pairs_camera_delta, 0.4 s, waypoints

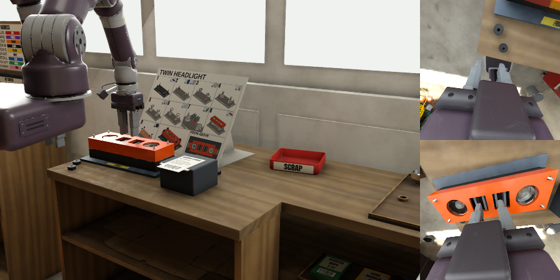R -254 -28 1454, 2 96 27, 83 14 -54, 35. L -472 6 1400, 2 96 28, 84 13 -52, 37. Base. Camera 470, -1 -96 -27

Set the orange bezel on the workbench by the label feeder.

R: position x=+0 y=+25 z=+6 rotation rx=+0.1 ry=+0.0 rz=+0.0 | L: position x=+0 y=+0 z=+0 | base forward=+0 left=+0 turn_left=+0.0
